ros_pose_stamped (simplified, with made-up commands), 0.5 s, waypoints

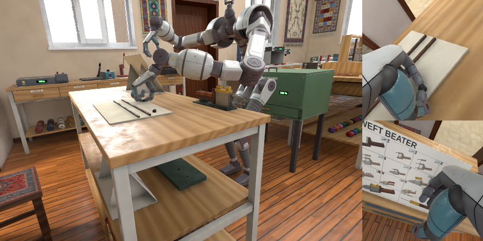R 597 -334 1094, -26 16 -95, 96 0 -27, 50, tips 21 23 153, 30 93 155, 6 93 155. L 851 212 826, -1 0 -100, -95 30 1, 2, tips 24 -41 132, 27 -73 134, 9 -54 87. Camera 1109 1272 1034, -39 -88 -29, -91 42 -4
right_pose: {position: {x: 0.5966, y: -0.3344, z: 1.0942}, orientation: {x: -0.705, y: -0.692, z: 0.038, w: 0.151}}
right_gripper: {position: 0.0503}
right_thumb: {thumb_x: 0.0209, thumb_y: 0.0225, thumb_z: 0.1533}
right_index: {index_x: 0.0297, index_y: 0.0935, index_z: 0.1549}
right_middle: {middle_x: 0.0056, middle_y: 0.0930, middle_z: 0.1546}
left_pose: {position: {x: 0.8513, y: 0.2118, z: 0.8265}, orientation: {x: 0.591, y: -0.806, z: -0.001, w: 0.003}}
left_gripper: {position: 0.0019}
left_thumb: {thumb_x: 0.0241, thumb_y: -0.0412, thumb_z: 0.1324}
left_index: {index_x: 0.0271, index_y: -0.0731, index_z: 0.1345}
left_middle: {middle_x: 0.0090, middle_y: -0.0539, middle_z: 0.0865}

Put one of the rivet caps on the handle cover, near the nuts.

right_pose: {position: {x: 0.5968, y: -0.3344, z: 1.0941}, orientation: {x: -0.705, y: -0.692, z: 0.038, w: 0.151}}
right_gripper: {position: 0.0510}
right_thumb: {thumb_x: 0.0211, thumb_y: 0.0215, thumb_z: 0.1534}
left_pose: {position: {x: 0.8469, y: 0.2171, z: 0.8523}, orientation: {x: 0.596, y: -0.803, z: -0.001, w: -0.001}}
left_gripper: {position: 0.0000}
left_thumb: {thumb_x: 0.0242, thumb_y: -0.0428, thumb_z: 0.1320}
left_index: {index_x: 0.0273, index_y: -0.0715, index_z: 0.1343}
left_middle: {middle_x: 0.0090, middle_y: -0.0545, middle_z: 0.0829}
